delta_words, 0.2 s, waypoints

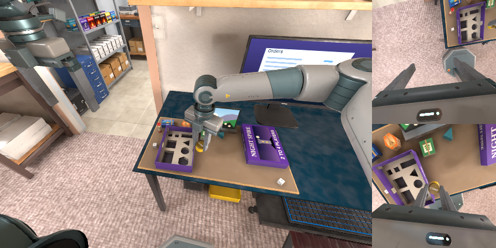R 61 484 367, 1 100 -1, 81 -1 -59, 37. L -325 250 337, 0 100 0, 98 0 -19, 128. Base. Camera 588, 0 70 71, 100 0 0

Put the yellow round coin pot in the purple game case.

R left 55 away 22 cw 1 close 3 L right 0 tipaway 0 B500500500
